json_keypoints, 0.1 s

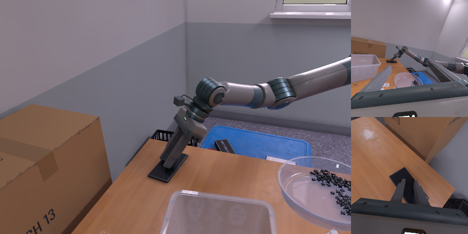R 940 -324 26, 58 -6 -82, -10 -100 0, 30. L 628 235 292, 18 -98 -7, -89 -20 40, 128. Camera 1175 311 545, -35 -81 -47, -91 41 -4
{"right": {"points": [870.8, -317.0, 123.5, 942.3, -299.0, 25.6, 937.5, -348.7, 25.7]}, "left": {"points": [605.7, 352.6, 299.8, 561.6, 220.4, 321.4, 693.9, 249.4, 261.6]}}

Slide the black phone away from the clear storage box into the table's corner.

{"right": {"points": [870.1, -335.5, 119.7, 941.7, -319.0, 21.6, 935.9, -368.6, 21.7]}, "left": {"points": [606.1, 352.6, 299.8, 562.0, 220.4, 321.2, 694.2, 249.5, 261.6]}}
